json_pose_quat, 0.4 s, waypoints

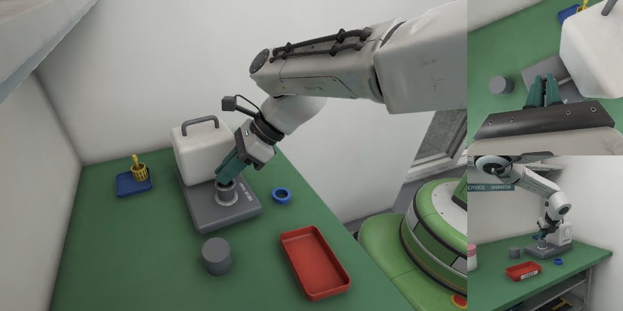R 796 -98 104, 65 -14 -75, -20 -98 0, 11. Base. Camera 885 316 466, -21 -77 -60, -95 30 -5
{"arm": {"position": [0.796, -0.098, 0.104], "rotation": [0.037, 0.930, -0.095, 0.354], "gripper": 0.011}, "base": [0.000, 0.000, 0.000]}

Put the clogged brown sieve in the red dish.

{"arm": {"position": [0.796, -0.098, 0.112], "gripper": 0.000}}
